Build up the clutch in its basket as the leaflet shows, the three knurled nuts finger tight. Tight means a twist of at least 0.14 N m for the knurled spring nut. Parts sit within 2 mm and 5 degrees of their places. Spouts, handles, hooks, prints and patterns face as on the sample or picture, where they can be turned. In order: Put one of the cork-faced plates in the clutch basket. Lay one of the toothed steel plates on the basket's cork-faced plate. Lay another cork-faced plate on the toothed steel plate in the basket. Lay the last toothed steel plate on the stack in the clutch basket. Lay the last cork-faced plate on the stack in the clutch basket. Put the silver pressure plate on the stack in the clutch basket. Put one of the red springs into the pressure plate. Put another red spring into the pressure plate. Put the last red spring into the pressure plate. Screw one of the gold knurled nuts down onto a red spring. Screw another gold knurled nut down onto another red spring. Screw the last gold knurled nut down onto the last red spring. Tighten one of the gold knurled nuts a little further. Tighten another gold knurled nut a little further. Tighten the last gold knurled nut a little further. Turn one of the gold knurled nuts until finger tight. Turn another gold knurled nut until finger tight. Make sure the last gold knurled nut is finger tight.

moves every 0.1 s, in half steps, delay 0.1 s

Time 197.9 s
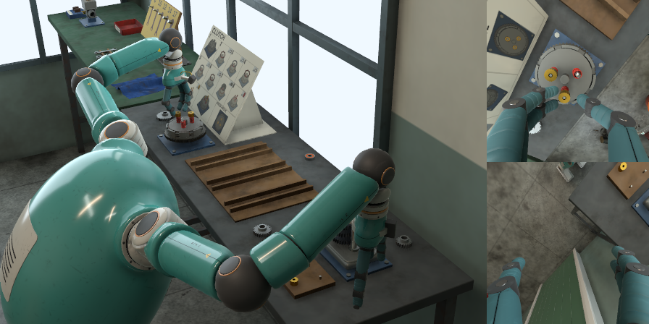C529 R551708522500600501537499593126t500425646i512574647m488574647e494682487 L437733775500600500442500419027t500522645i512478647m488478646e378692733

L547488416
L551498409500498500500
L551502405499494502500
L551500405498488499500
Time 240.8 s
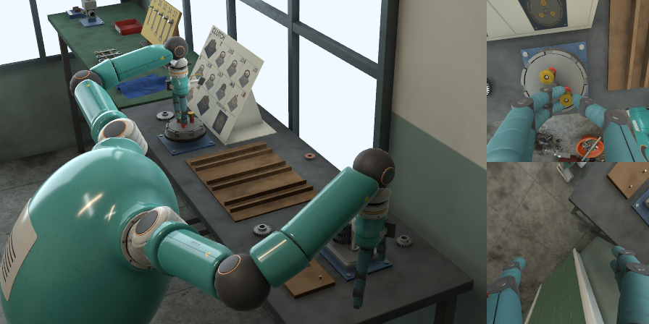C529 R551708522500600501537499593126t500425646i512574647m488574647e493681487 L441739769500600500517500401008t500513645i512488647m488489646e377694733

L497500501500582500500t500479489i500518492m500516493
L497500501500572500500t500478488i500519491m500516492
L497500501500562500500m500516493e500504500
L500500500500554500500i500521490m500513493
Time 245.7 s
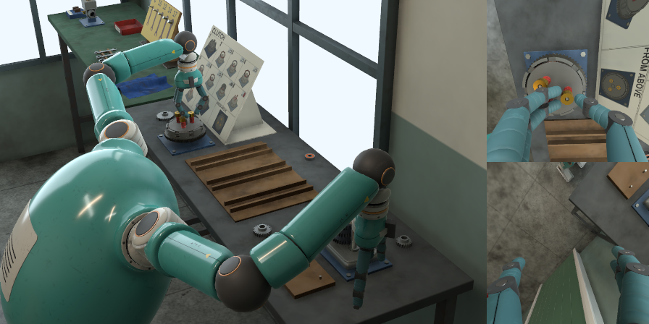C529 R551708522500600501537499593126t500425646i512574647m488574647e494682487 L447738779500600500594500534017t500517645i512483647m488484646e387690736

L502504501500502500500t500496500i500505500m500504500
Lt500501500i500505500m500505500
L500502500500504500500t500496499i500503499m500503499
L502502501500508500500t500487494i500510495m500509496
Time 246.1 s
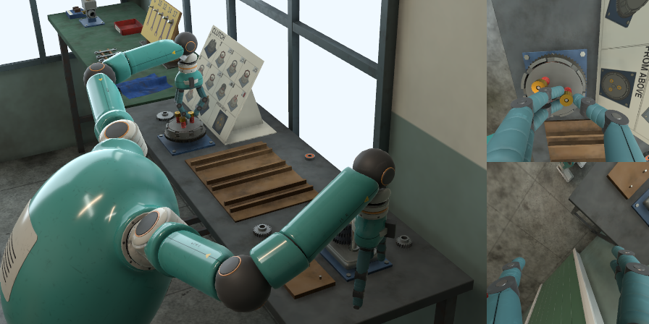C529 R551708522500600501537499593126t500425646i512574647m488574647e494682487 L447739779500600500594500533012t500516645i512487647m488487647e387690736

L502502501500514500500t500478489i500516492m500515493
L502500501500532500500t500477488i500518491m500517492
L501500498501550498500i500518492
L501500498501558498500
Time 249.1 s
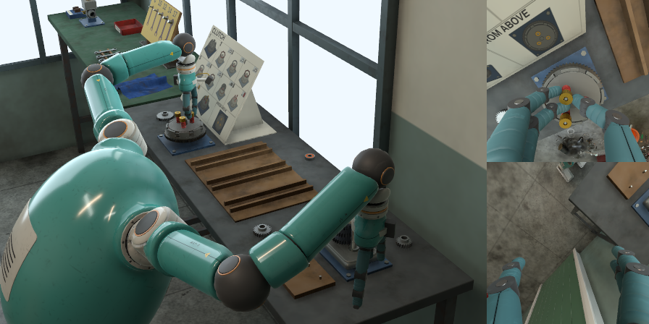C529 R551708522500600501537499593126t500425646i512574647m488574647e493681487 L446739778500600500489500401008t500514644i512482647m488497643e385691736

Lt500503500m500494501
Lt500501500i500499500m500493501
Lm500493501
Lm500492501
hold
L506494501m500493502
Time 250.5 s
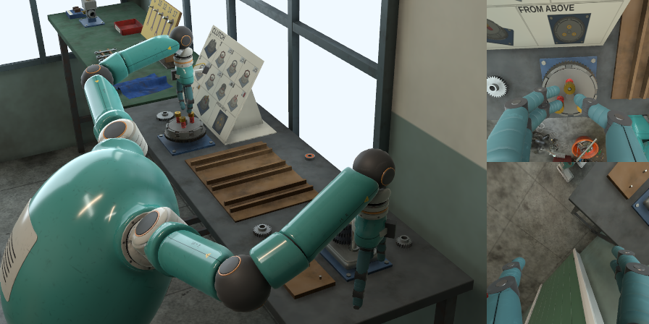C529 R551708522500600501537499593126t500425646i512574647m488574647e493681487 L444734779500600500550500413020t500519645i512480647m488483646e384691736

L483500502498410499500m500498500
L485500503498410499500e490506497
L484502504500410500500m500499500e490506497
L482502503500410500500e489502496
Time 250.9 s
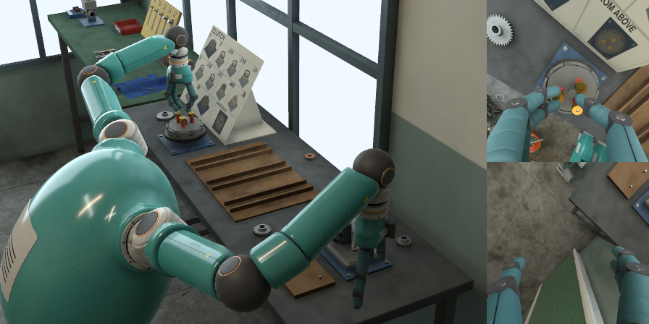C529 R551709522500600501537499593126t500425646i512574647m488574647e494682487 L440734779501600500590499456021t500520645i512481646m488482646e382691735

L483502502500412500500e489502496
L487510502500428500500e490504497
L489518503500448500500e492504498
L493522500500472500500
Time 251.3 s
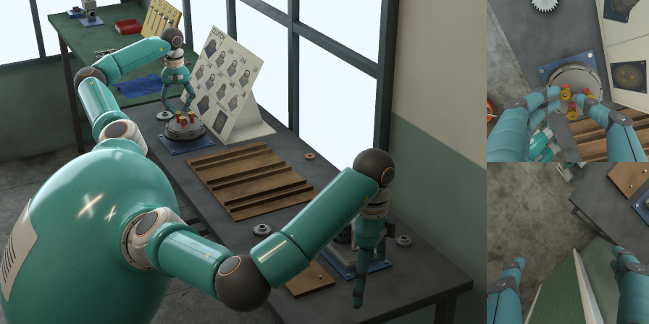C529 R551708522500600501537499593126t500425646i512574647m488574647e493681487 L437735780501600500599499513022t500520645i512481646m488481646e380692734

L498518499
L500510500
hold
L500500500
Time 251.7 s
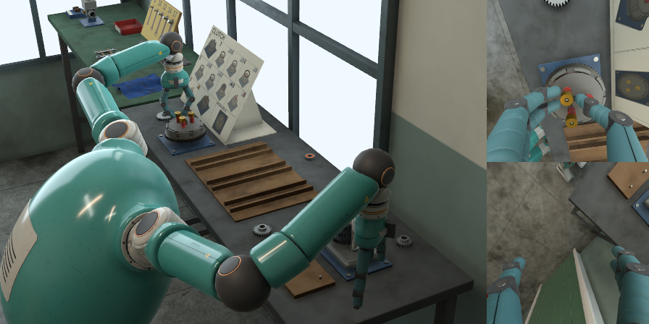C529 R551708522500600501537499593126t500425646i512574647m488574647e494682487 L436739780500600500598499521022t500520645i512481646m488481646e379692734

hold
Lt500496500i500503500m500503500
Lt500495500i500504500m500504500
L502502501499502502500t500495500i500504500
Lt500495500i500504500m500504500
L500502500500502500500t500499500i500504500m500504500
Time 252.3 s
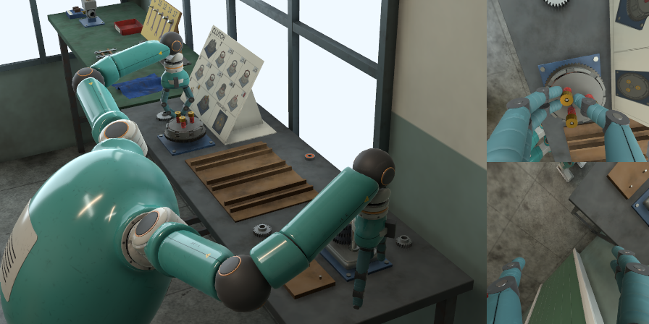C529 R551708522500600501537499593126t500425646i512574647m488574647e494682487 L437739780500600500598500520014t500515646i512485646m488484646e379692734

L500500500500502500500t500501500i500504500m500499500
L500500500500504500500t500499500i500499500m500501500
L503502499500508500500t500489496i500505498m500506498
L503500499500514500500t500481491i500512495m500514495
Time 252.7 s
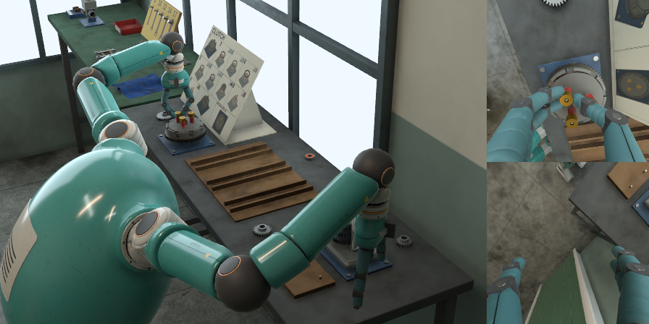C529 R551708522500600501537499593126t500425646i512574647m488574647e494682487 L437739780500600500598500518013t500516646i512486647m488485647e379692734

L501500498500532500500t500479489i500516493m500516493
L501500498500550500500t500484493i500513495m500513495
L499500497500558500500t500482492i500515494m500515494e501508503
L499500497500560500500t500480490i500516493m500516493
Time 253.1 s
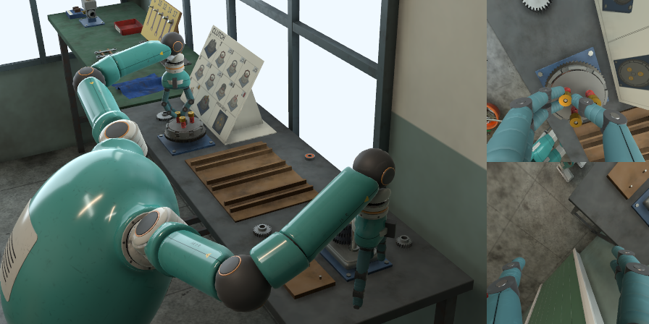C529 R551708522500600501537499593126t500425646i512574647m488574647e493681487 L437739780500600500599500489008t500512645i512487646m488487646e379692734

L498500499500560500500t500478488i500518492m500518492
L498498499500560500500
L498500499500560500500
L498500499500558500500
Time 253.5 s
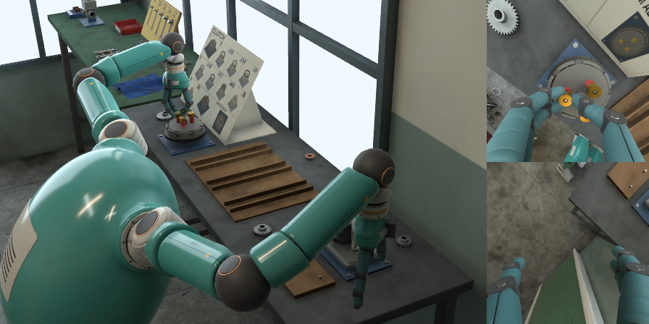C529 R552708522500600501537499593126t500425646i512574647m488574647e493681487 L437739779500600500585500447008t500512645i512487646m488487646e379692734

L498498499500558500500e498504499
L498498499500560500500
L499500502500560500500
L499500502500560500500e501508503
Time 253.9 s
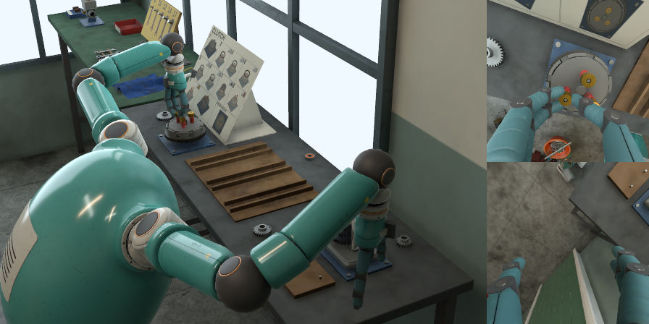C529 R551709522500600501537499593126t500425646i512574647m488574647e494682487 L437739779499600500559500419008t500512645i512487646m488488646e379693734

L501498503501560498500t500477488m500514494
L503498502499560497500
L502498501500552500500
L503498502500542500500
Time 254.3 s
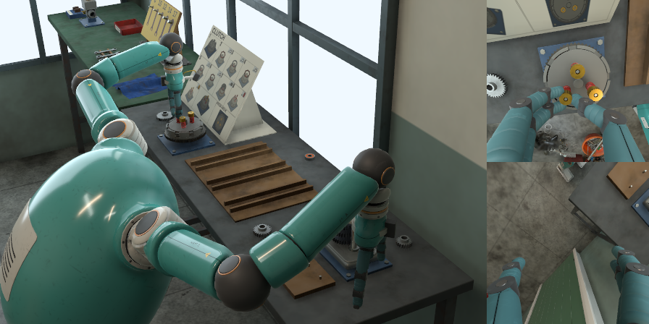C529 R551708522500600501537499593126t500425646i512574647m488574647e493681487 L436739779500600500513500401007t500512645i512486646m488491645e378694733

L503498502500526500500
Li500520491m500511494
hold
hold
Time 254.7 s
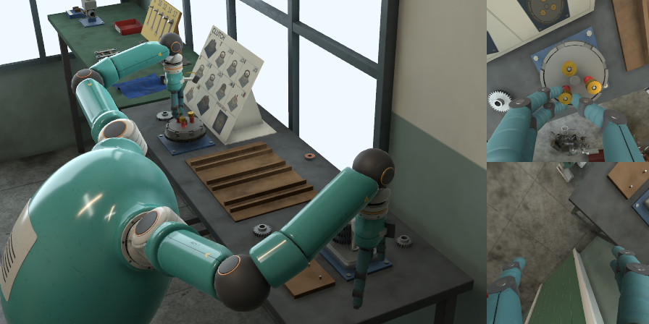C529 R551708522500600501537499593126t500425646i512574647m488574647e493681487 L436739779499600500498500400006t500512645i512485646m488492645e378693733

Lt500488495i500511496m500505498
Lt500501500i500501500m500500501
Lt500501500i500499500m500498500
Lt500502500i500498500m500497500
Lt500503500i500497500m500496500
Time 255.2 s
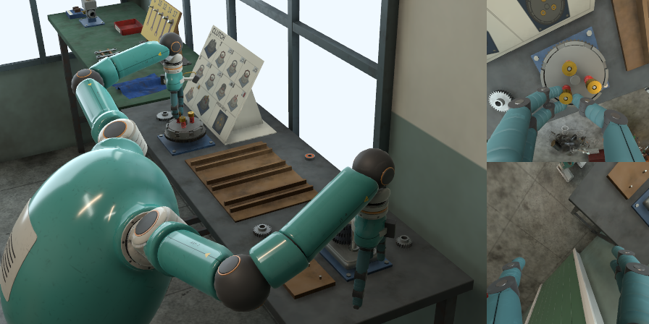C529 R551708522500600501537499593126t500425646i512574647m488574647e493681487 L436739779499600500498500400010t500515645i512483647m488491645e378693734

L504500500501500498500t500504500i500495500m500492501
L504500500t500505500i500498500m500491501
Lt500503500m500491501
Lm500494501
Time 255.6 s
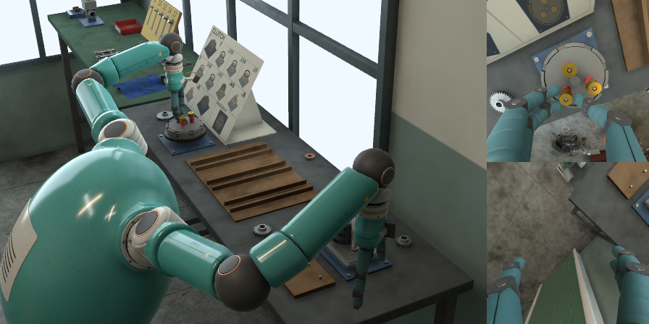C529 R551708522500600501537499593126t500425646i512574647m488574647e493681487 L436739779500600500498500400019t500519645i512480647m488484646e378693734

Lm500498500
L500498500m500501500
L500494500
L500486500500498500500
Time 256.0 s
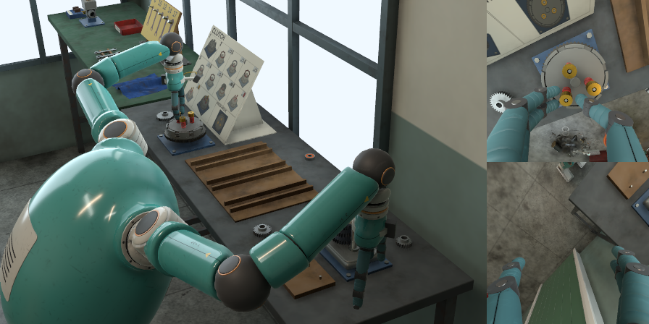C529 R551708522500600501537499593126t500425646i512574647m488574647e493681487 L436739779500600500498500400023t500520645i512480647m488480647e378693734

L500478500500496500500
L503478495500474500500
L507484488500440500500e503502502
L509490484500416500500e502504501
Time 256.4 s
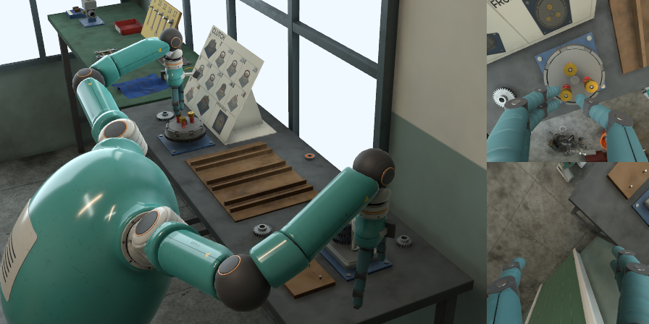C529 R551708522500600501537499593126t500425646i512574647m488574647e493681487 L437734778500600500513500401022t500520645i512480647m488481646e379693734

L507496483500408500500e500502500
L508500482500406500500e498500499
L510500483498406499500e498498499
L510500483498406499500e498498499
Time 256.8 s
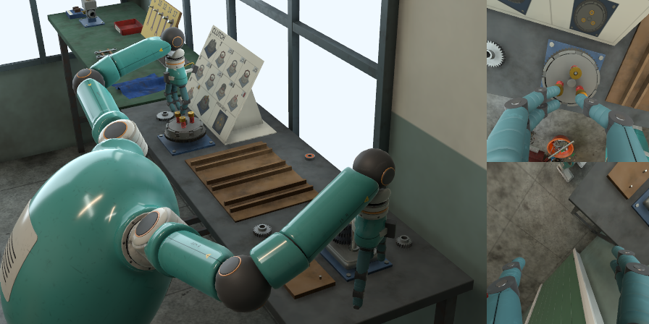C529 R551708522500600501537499593126t500425646i512574647m488574647e494682487 L438733775500600500567500426022t500520645i512480647m488481646e379693734

L510502483500406500500e498498499
L509506484500416500500e498500499
L508514486500432500500
L503520490500456500500
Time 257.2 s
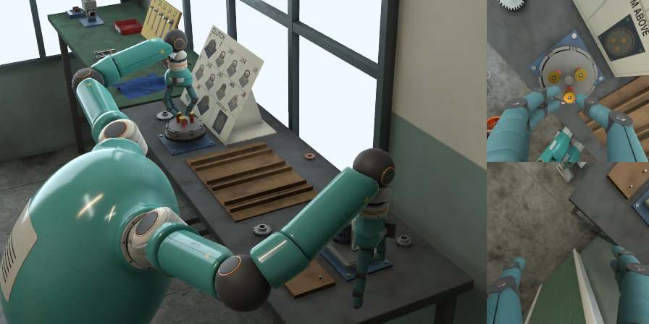C529 R551709522500600501537499593126t500425646i512574647m488574647e494682487 L441734771500600500599500490022t500520645i512480647m488481646e378693733

L502520497500480500500
L501516498
hold
hold
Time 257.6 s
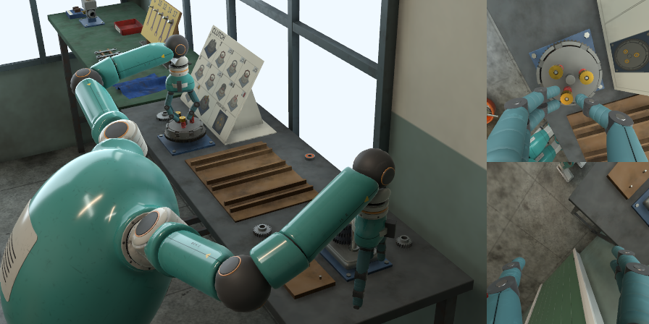C529 R551708522500600501537499593126t500425646i512574647m488574647e494682487 L441738770500600500600500504022t500520645i512480647m488481646e378693733

hold
L499500502500502500500t500495500i500506500m500505500
L500502500
L502502501500502500500t500495500i500506500m500505500
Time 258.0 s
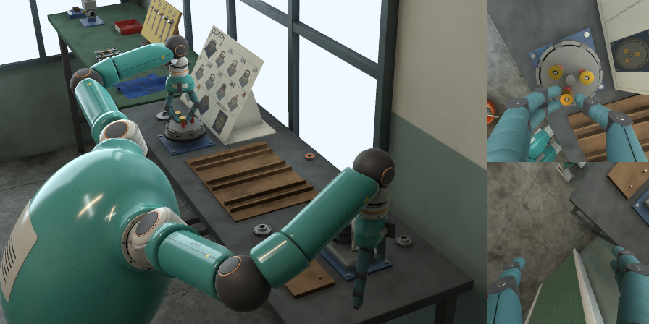C529 R551708522500600501537499593126t500425646i512574647m488574647e494682487 L441738770500600500600500504018t500518645i512483647m488483647e378693733

L502502501500504500500t500495500i500506500m500505500
Lt500495500i500506500m500505500
L500502500500502500500t500499500i500501500m500501500
L500502500500506500500t500491496i500507497m500507497
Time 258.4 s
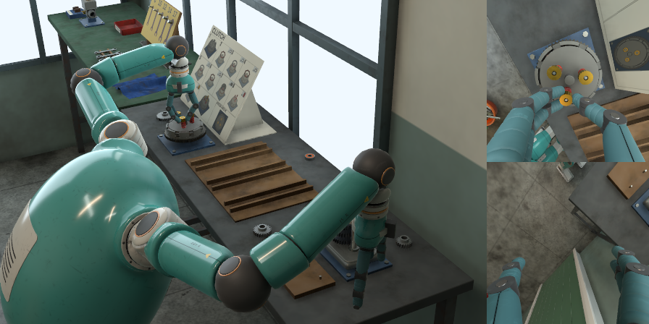C529 R551708522500600501537499593126t500425646i512574647m488574647e494682487 L441738770500600500600500502010t500514646i512487648m488486647e378692733

L500502500500514500500t500482491i500514493m500514494
L500502500500534500500t500476486i500519490m500519491
L500500500500550500500t500477487i500518491m500518492e499508502
L500500500500558500500t500477488i500519492
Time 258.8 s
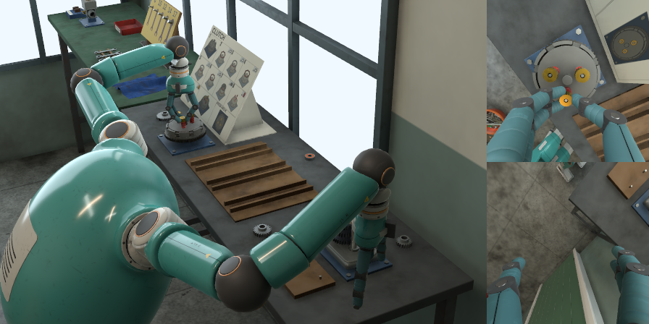C529 R551708522500600501537499593126t500425646i512574647m488574647e494682487 L441739770500600500599500483007t500512645i512489646m488488646e378692733

L500500500500560500500
L498500499500560500500
L498500499500558500500
L498500499500558500500e498504499
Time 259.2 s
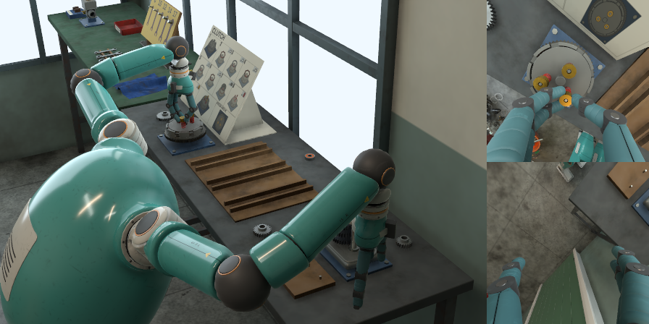C529 R552709522500600501537499593126t500425646i512574647m488574647e493681486 L441739770500600500582500443007t500512645i512488647m488488646e378693733

L498500499500560500500
L497500501500560500500
L497500501500560500500e497508501
L497500501500560500500
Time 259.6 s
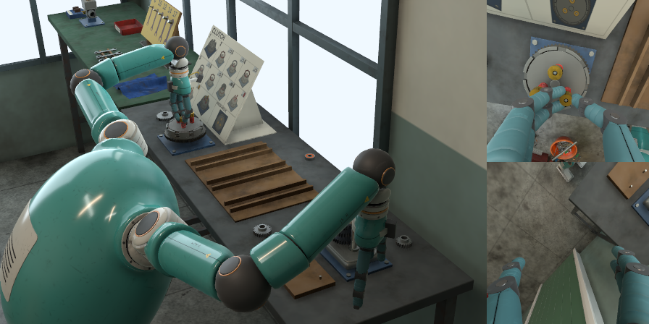C529 R551708522500600501537499593126t500425646i512574647m488574647e493681487 L441739769500600500550500413007t500513645i512488647m488488646e377693733

L497500501500560500500
L497500501500554500500
L499500502500544500500
L501500503500526500500
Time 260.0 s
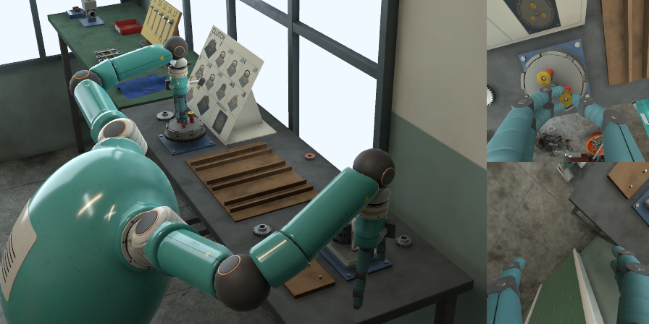C529 R551708522500600501537499593126t500425646i512574647m488574647e493681486 L440739769500600500511500401006t500513645i512487647m488491645e377694733

Li500521490m500512494
hold
hold
L503500502500518500500
